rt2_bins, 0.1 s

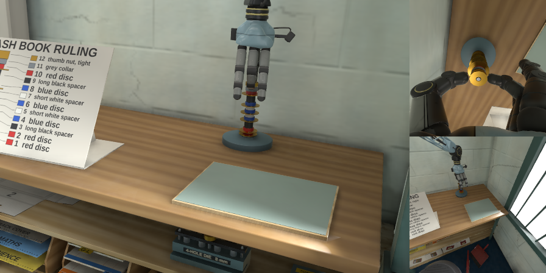R 853 -309 168, 1 0 -100, -85 -52 0, 37, tips 0 -31 157, 30 96 175, 0 30 160, -30 99 175. Base. Camera -73 -927 385, 73 61 -32, 65 -76 5

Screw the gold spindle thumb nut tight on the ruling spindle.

0 128 128 128 128 128 162 185 128 128 128 128 128 128 128 128 128 128 128 128 128 128 128
